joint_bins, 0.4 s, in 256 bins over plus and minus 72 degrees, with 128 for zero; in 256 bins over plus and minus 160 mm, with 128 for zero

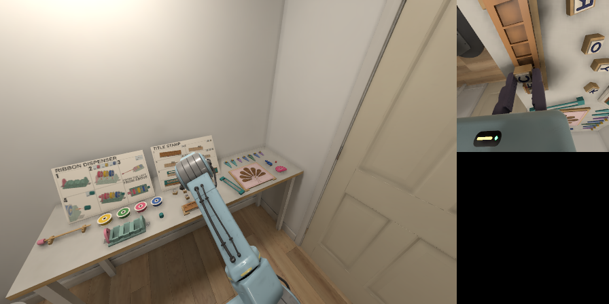R joints -11 55 -23 80 9 59 55, 667 -20 61, 0 0 -100, 100 0 0, 26. Torso joints 517. Camera 20 142 730, 76 -41 -50, -47 -88 0

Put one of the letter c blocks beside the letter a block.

128 129 128 128 129 126 129 72 128
